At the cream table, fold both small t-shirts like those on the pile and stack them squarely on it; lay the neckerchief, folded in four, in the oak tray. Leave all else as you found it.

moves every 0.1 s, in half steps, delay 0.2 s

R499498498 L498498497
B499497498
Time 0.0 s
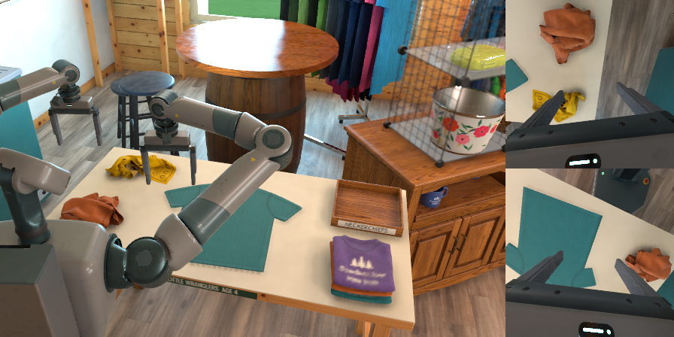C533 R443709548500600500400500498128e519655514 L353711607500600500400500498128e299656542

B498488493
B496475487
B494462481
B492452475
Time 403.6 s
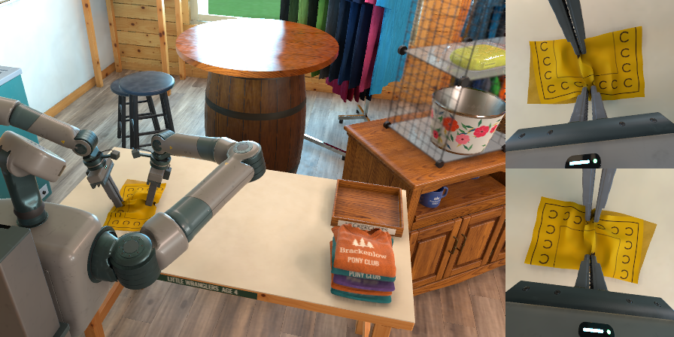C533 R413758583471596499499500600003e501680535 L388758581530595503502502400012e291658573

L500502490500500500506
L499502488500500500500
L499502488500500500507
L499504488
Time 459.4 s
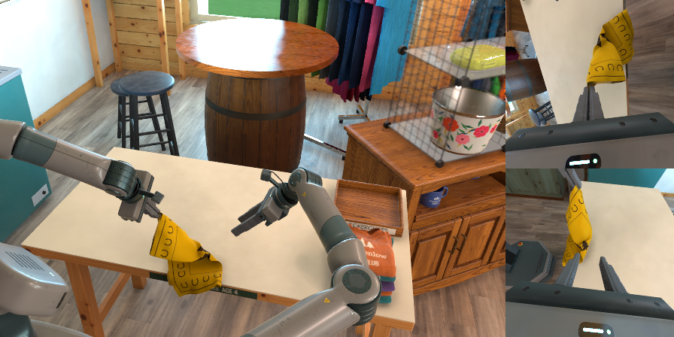C533 R496720510433572520531502595048e560684415 L436710514515584552481554418002e349622464

R471456489511508524500 L478412520482494519500
R464456493511508524500 L476412521483494521500
R455456494510508525504 L473412521485494519500
R449458496510508525500 L472412519485494519500e556498494
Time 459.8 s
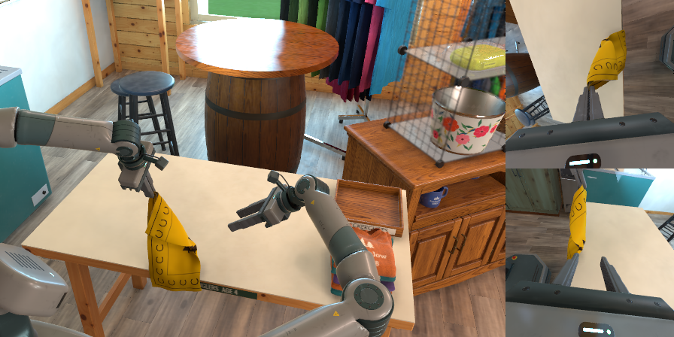C533 R493713508425560528535500594053e564686407 L433695517504591540479540411002e350622463

R445460497510506525500 L472414519485494519500e564500494
R442462497510506525500 L473414518483494521500e575504495
R443462498510508525500 L475416517486496521500
R440466498511508524500 L475418517489496521500
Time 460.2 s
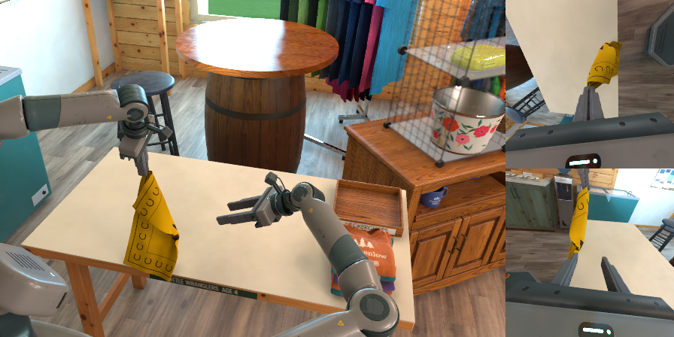C533 R485706508419547535540500592057e566689404 L429680521492595530478528407002e358621462

R437466501514508525503 L477420516492496522500
R433468501514506525500 L478422514492496522500
R436474502512504521500 L481432512493498521500
R447480500508504517500 L483450508495498516500e598534490
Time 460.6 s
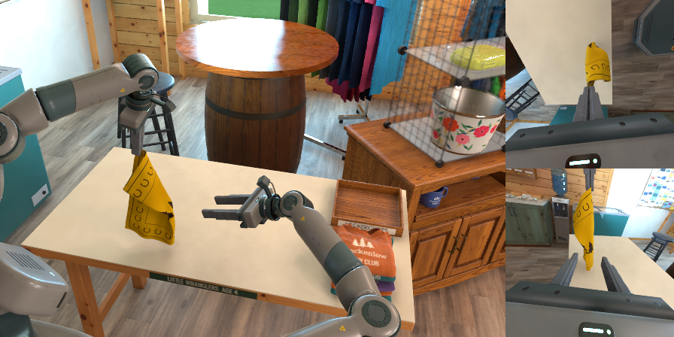C533 R475700508415532542544500590060e567693403 L425665525480596522478517404002e371622461

R462486499505504514500 L485464504499498511500e586524484
R476490498 L490478500e560516486
L493486498e535510493
L496494498501500502500e518510501
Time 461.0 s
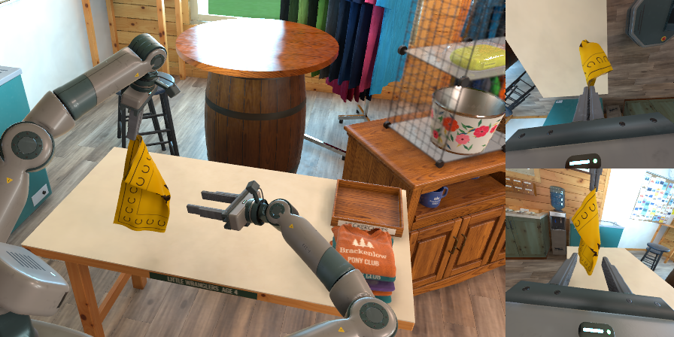C533 R466696509413520546547500588060e566696405 L423656527471594517478511403002e387627459

L494500499e512510503
R497498500 Le511510504
hold
hold
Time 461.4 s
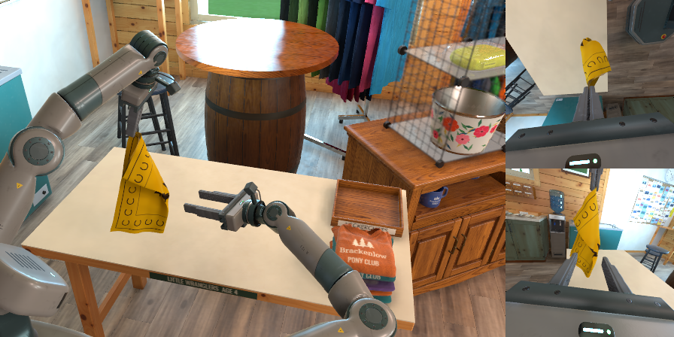C533 R465696508413518546547501588060e566697405 L423654527469594518478511403002e391627458

hold
hold
R496498498 L494500495
R494498499 L492500493
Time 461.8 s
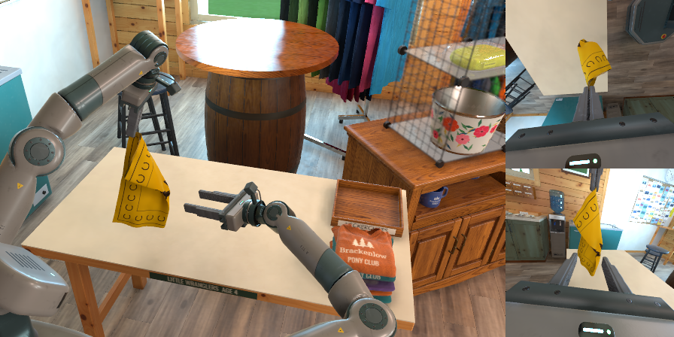C533 R465696509413518546547501588060e566697405 L423654527469593518478511403002e391627458

hold
hold
hold
hold
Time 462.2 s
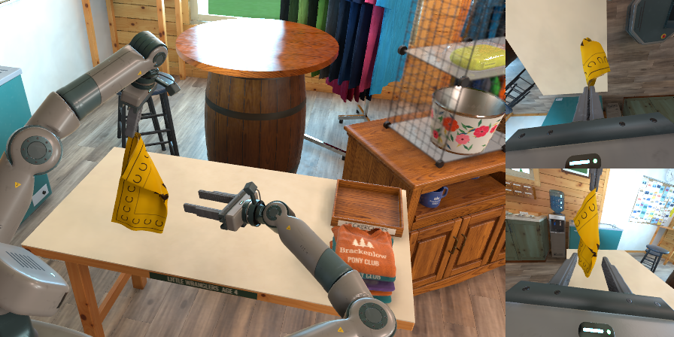C533 R464696509413518546547501588060e566697405 L422654527469593518478511403002e390626457

hold
hold
hold
hold
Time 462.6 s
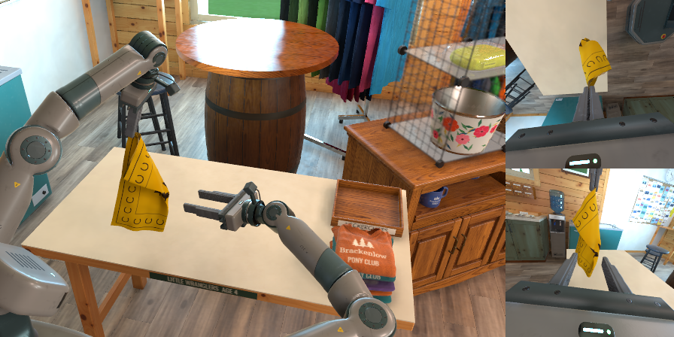C533 R464696509413518546547501588060e566697405 L422654527469594518478511403002e390626457

hold
hold
hold
hold
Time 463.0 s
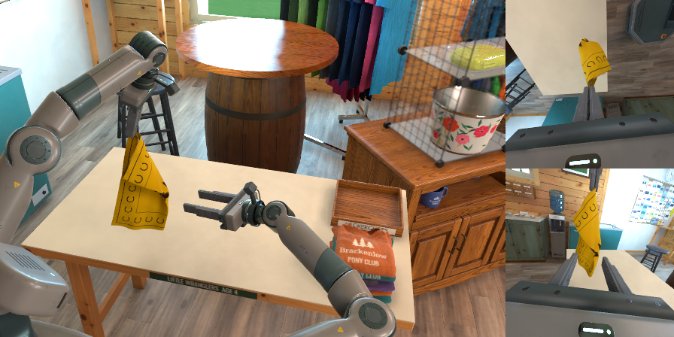C533 R464696509413518546547501588060e566697405 L422654527469594518478511403002e390626457

hold
hold
hold
hold
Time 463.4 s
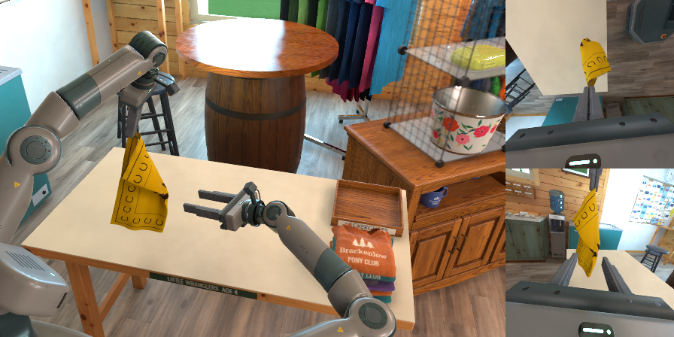C533 R464696509413518546547501588060e566697405 L422654527469594518478511403002e390626457

hold
hold
hold
hold
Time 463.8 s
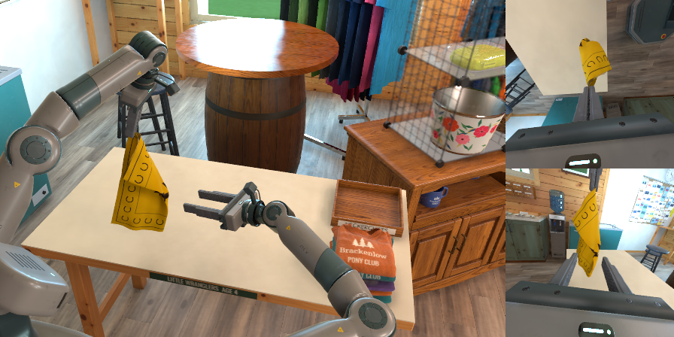C533 R464696509413518546547501588060e566697405 L422654527469594518478511403002e390626457

hold
hold
hold
hold
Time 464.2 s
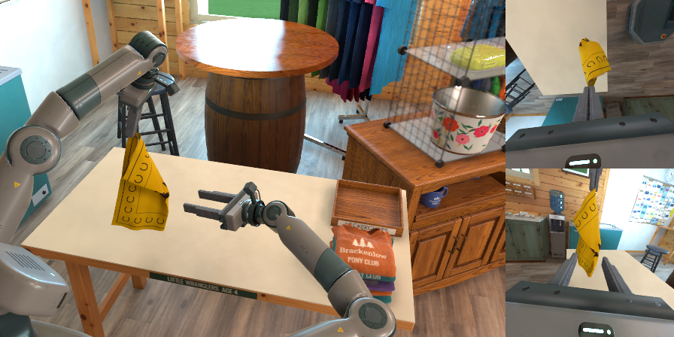C533 R464696509413518546547501588060e566697405 L422654527469594518478511403002e390626457

hold
hold
hold
hold
hold
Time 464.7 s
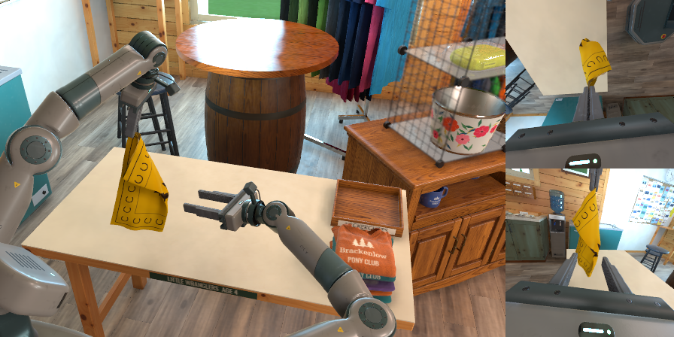C533 R464696509413518546547501588060e566697405 L422654527469594518478511403002e390626457

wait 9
L498502497
Re498496501 Le499498506
Re498492501 Le492486506
Re500490500 Le485476507
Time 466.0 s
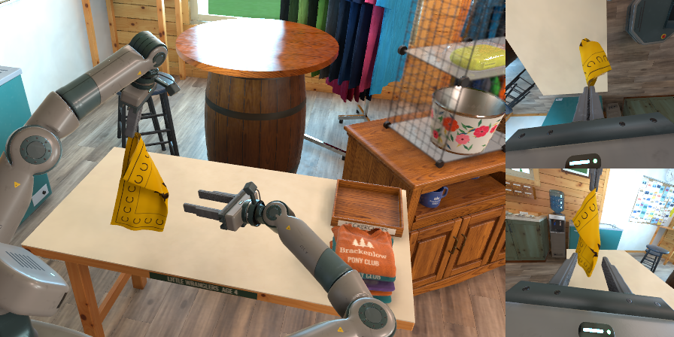C533 R464696509413518546547501588060e566697405 L422654527469594518478511403002e390626457

R498500497e498490501 Le482470506
Re498488501 L495500496e481466508
Re498486501 Le479460509
Re498484501 Le480456510
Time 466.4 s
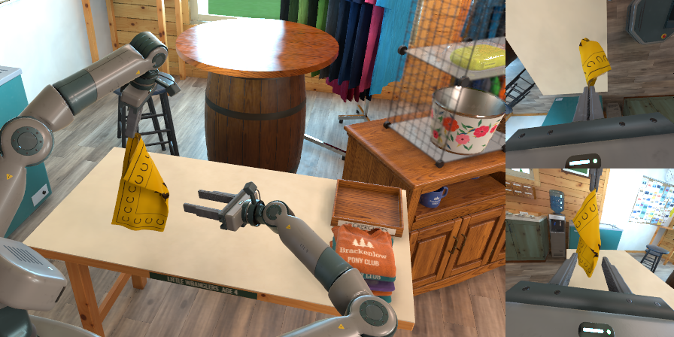C533 R464696509413518546547501588060e566695405 L422655527469593518478511403002e386621458

Re498484501 Le480454510
R496500498e498482501 Le483456511
Re498484501 Le484458512
Re497482502 Le485460514
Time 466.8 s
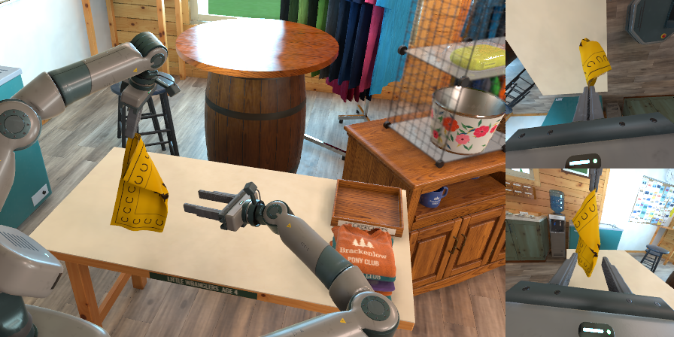C533 R464696509413518546547501588060e566692405 L422655527469593518478511403002e382613458

Re497484502 Le488460514
Re496482501 Le491460515
Re496482501 Le491460515
Re496482501 Le494460515
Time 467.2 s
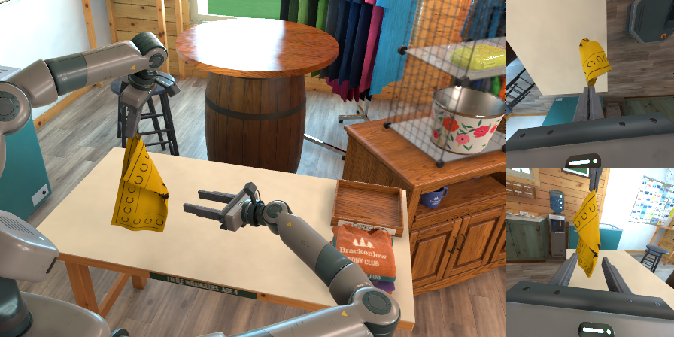C533 R464696509413518546547501588060e566688404 L422655526469593518478511403002e378604460

Re496482501 Le494462515
Re494482502 Le497464515
R499496498e494482502 Le497464515
Re494484502 Le498470514
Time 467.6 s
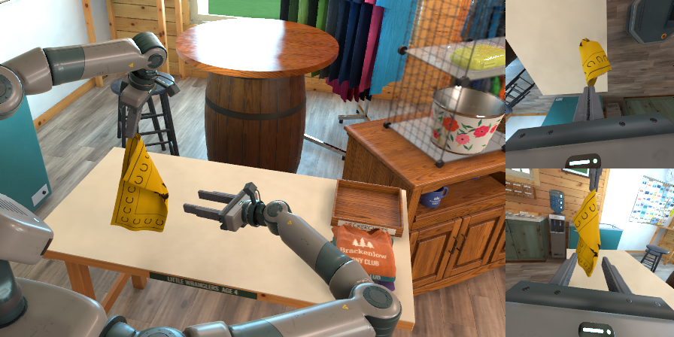C533 R464696509413518546547500588060e566685404 L422655526469593518478511403002e376596461

Re494488502 L496496498e501478512
Re495492504 Le503488510
R496496498
hold
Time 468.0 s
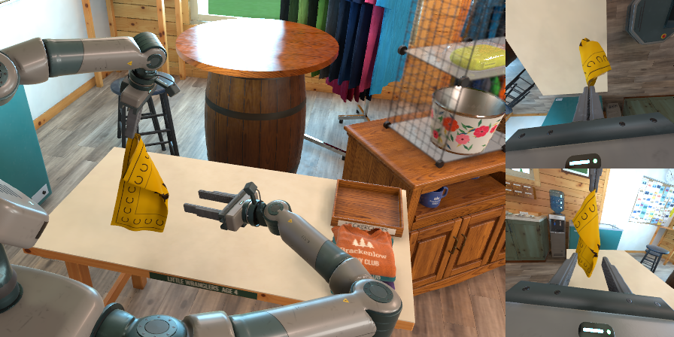C533 R465696509413518546547501588060e565681403 L422655527469593518478511403002e374589463

hold
hold
R501494494502500499500 L501496494500494500500
R504492489502502496500 L504496492500488500500e514512512
R508486484501504494500 L506498488500480500500
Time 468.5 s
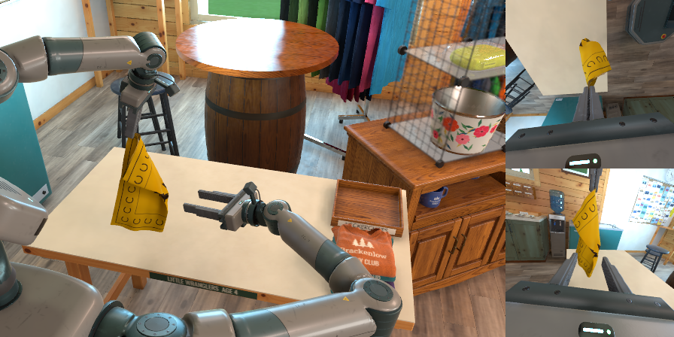C533 R464696509413518546547501588060e565681403 L422655527469594518478511403002e374588463

R510482480501506492497 L507498487500472500500
R510480480501508492500 L509498485500468500500
R510480480501508492500 L509496485500468500500
R507480479501508492500 L511496484500468500500
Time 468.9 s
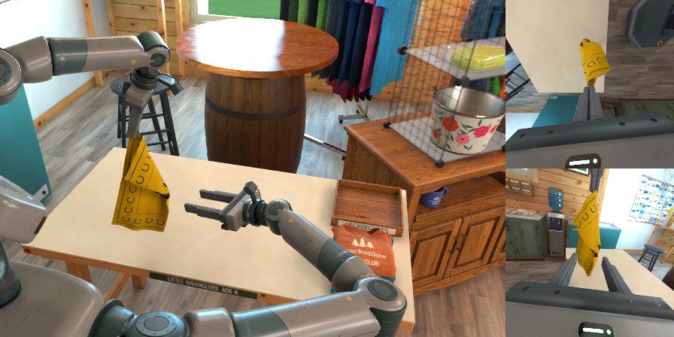C533 R466694507414520548549499587059e566677401 L424654525468594514488511401002e376589464

R507480479501508492500 L509498485500468500500
R505482481500506490500 L508498484500466500500
R504482482500506490500 L507498487500466500500
R502482483500506490500 L507496487500466500500e525532516
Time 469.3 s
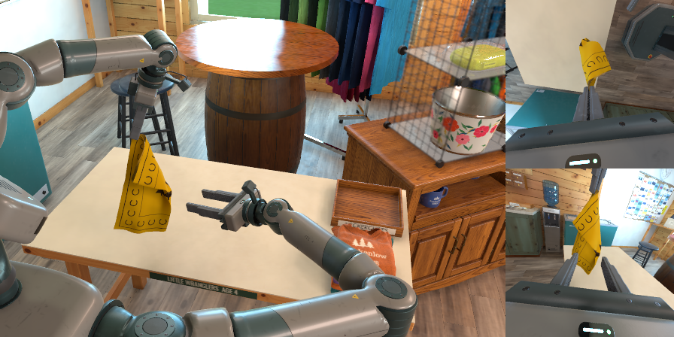C533 R468691503418523553553495585057e569670396 L426654523465594507508511401002e382592464

R502480483500508490500 L507498487500468500500e523532517
R502480486501508492500 L507498487500468500500
R500480487501508492500 L506498485500468500500
R500480487501506492500 L506496488500468500500
